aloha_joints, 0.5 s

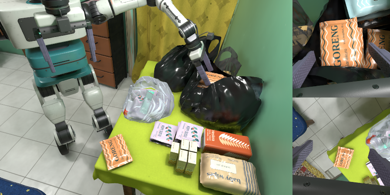R joints 127 2 -100 68 -53 97 -115, 440 28 346, 0 0 -100, 0 100 0, 128. L joints -43 110 26 84 76 -50 -123, 544 630 151, 44 37 -82, 64 -77 0, 122. Torso joints 268. Camera 1024 -28 674, -63 38 -67, 50 87 2
[-0.753, 1.917, 0.453, 1.465, 1.334, -0.879, -2.140, 0.95, 2.216, 0.040, -1.740, 1.192, -0.923, 1.690, -2.005, 1.00, 0.268]

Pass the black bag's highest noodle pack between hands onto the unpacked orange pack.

[-0.799, 1.906, 0.483, 1.467, 1.307, -0.866, -2.120, 0.92, 2.215, 0.041, -1.741, 1.194, -0.923, 1.688, -2.005, 1.00, 0.269]
